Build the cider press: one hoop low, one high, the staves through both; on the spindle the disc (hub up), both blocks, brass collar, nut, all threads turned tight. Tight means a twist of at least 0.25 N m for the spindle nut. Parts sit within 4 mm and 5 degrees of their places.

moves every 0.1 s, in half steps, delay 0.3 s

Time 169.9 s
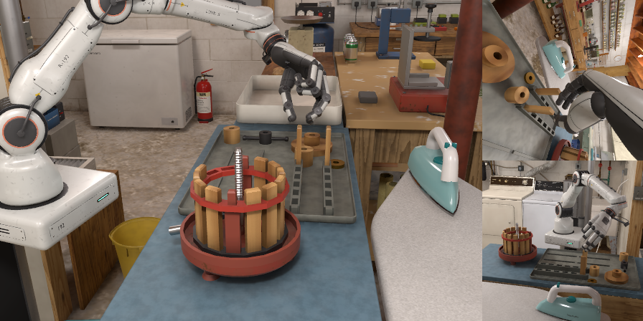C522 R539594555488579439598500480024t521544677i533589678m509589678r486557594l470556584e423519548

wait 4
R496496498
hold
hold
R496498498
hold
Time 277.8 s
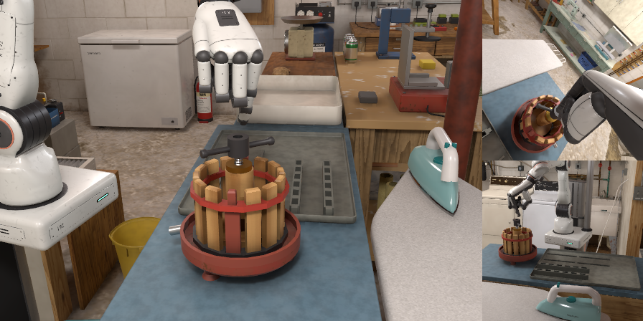C522 R500564459498600503533503405000t530563614i524568677m508562606r486557594l469555585e385498516

R505504509504464502500
R504504511504466502500
R504504511505466502500
R504504511506464501500
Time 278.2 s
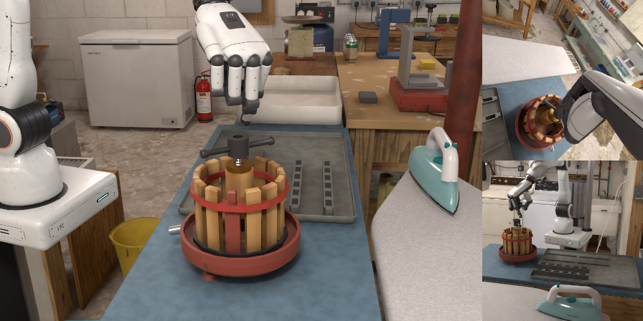C522 R501565462495600505556507418000t530563614i524568677m508562606r486557594l469555585e383497516

R504504511504466500500
R503504508504468502500
R503504508504472502500
R502512505504480500500
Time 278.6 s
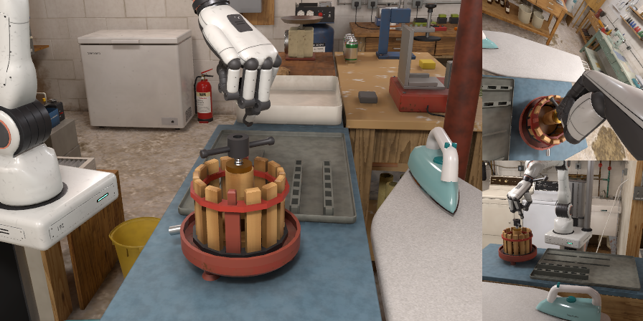C522 R502566464491599506574511433000t530563614i524568677m508562606r486557594l469555585e383497515

R498520504504488500500
R497516503
R497506501
hold
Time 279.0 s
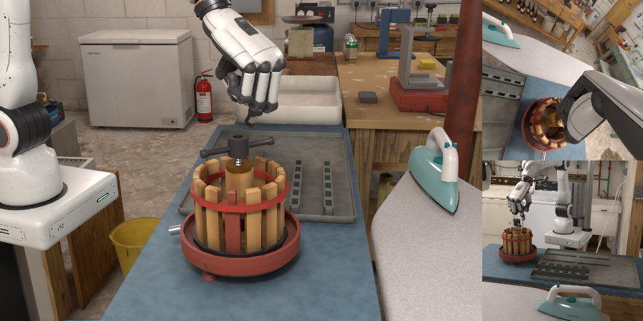C522 R503568466488599507586514451000t530563614i524568677m508562606r486557594l469555585e385498514

hold
R500512500
R503524499498500499500
R503530497
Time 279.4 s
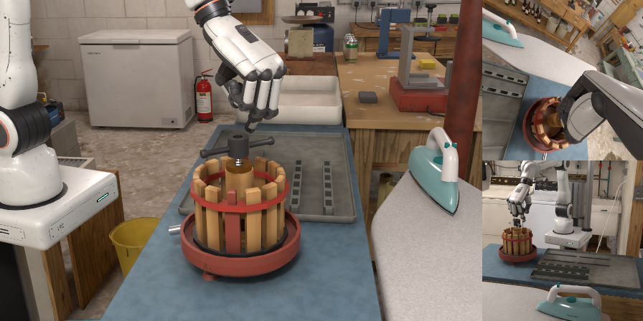C522 R503570466488599507587514452000t530563614i524568677m508562606r486557594l469555585e385498514

R503526497
R513514491
R522502481
R526498472
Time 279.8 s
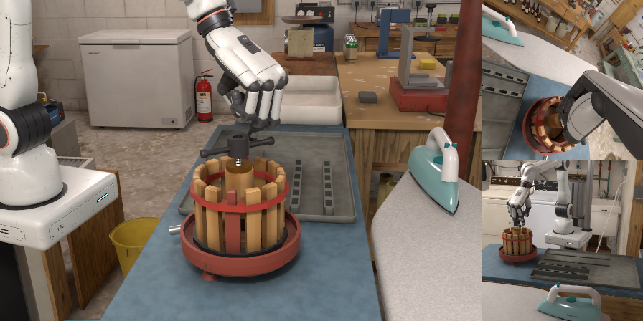C522 R504576465488599507587514452000t530563614i524568677m508562606r486557594l469555585e386498514

R523500464
R516500450
R506500439
R483500431
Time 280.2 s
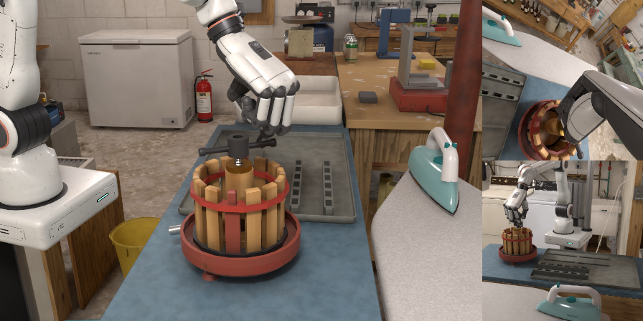C522 R509577461487599507587514452000t530563614i525567677m508562606r486557594l469555585e391499511

R456500427
R431498444
R414498472
R410498509
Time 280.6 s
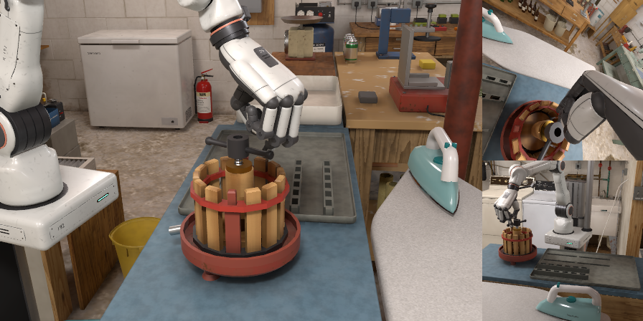C522 R509577447487599507587514452000t530563614i524568677m508562606r486557594l469555585e396501506

R424498542
R448500571
R476500586
R513500587i500498499
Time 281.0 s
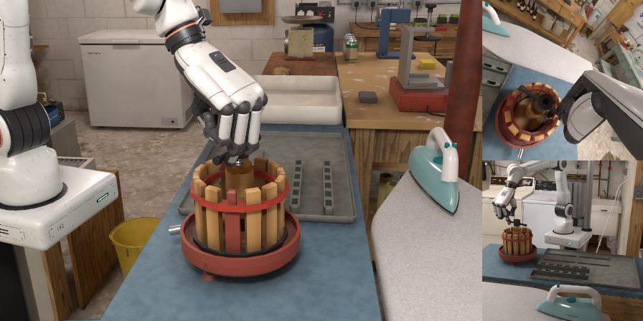C522 R490577445489599507587513452000t530563614i524569677m508562606r486557594l469555585e381497512

R546500578
R575502552i500497499
R588504518
R584502479i500497499
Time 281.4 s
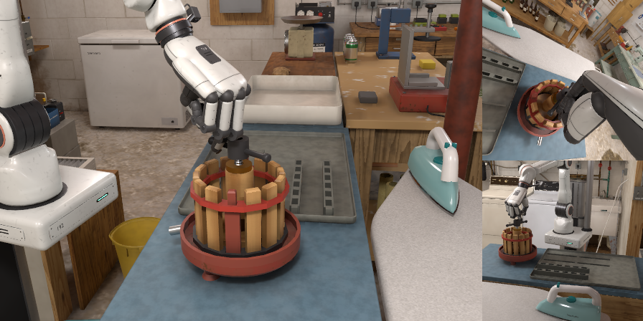C522 R490577463489599506587513452000t530563614i525567676m508562606r486557594l469555585e375496518

R570500448i500502501
R542500422i499504501
R508500411i499506502
R471498414
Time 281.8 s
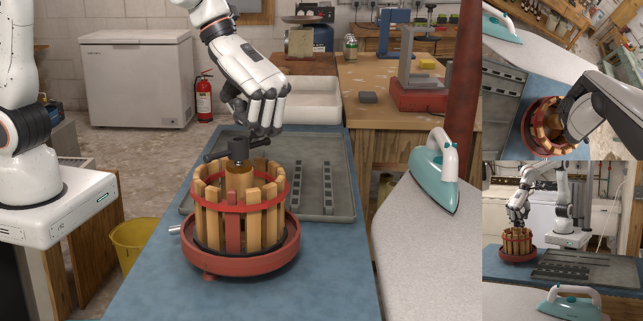C522 R508578461487599507586515452000t530563614i525564675m508562606r486557594l469555585e392499511

R440498429499500497500
R419498461i499504501
R408500493
R415500532
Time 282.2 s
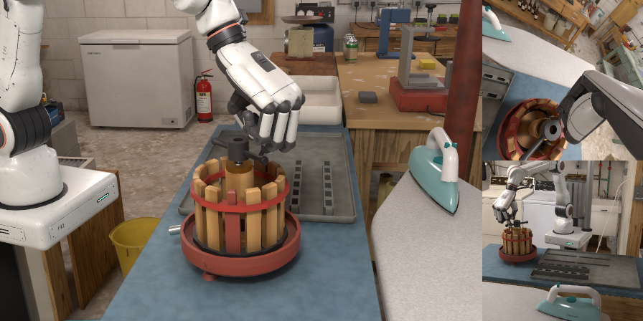C522 R505578444487599507587515452000t530563614i525567677m508562606r486557594l469555585e394501505

R433500560
R465500581i499504501
R499500590
R537500583
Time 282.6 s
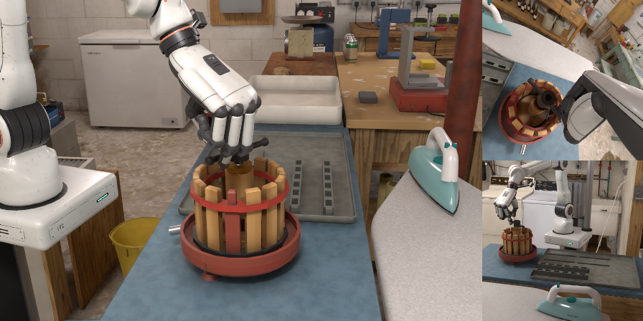C522 R488579448489599507587513452000t530563614i524568677m508562606r486557594l469555585e379497514

R566500563
R582500527
R586502495
R574502459
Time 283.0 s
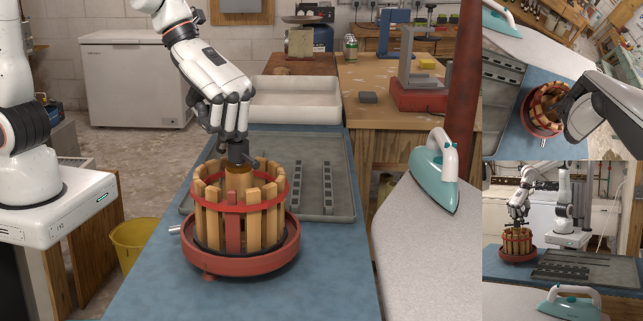C522 R491579463488599506587513452000t530563614i524567677m508562606r486557594l469555585e375496518

R556502431i499506502
R520500412
R485498407
R448498421
